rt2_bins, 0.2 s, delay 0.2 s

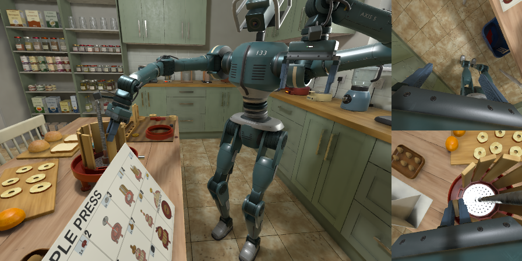R 708 -214 210, 46 -2 -89, -4 -100 0, 11. L 328 307 420, 0 0 -100, 0 -100 0, 110. Base. Camera 960 465 490, -68 -64 -35, -69 72 2

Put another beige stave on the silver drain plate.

0 128 128 131 128 128 128 205 128 128 128 128 128 128 0 128 128 128
